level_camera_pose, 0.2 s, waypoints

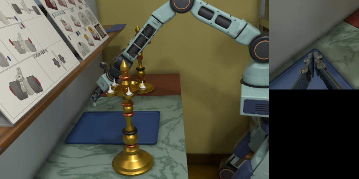R -238 526 1292, -59 71 38, 55 1 84, 2. Base. Camera 630, -3 36 93, 100 7 0
R440631573441571538555501584002 B500500500

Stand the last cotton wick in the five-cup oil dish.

R449622566441571537554501584000
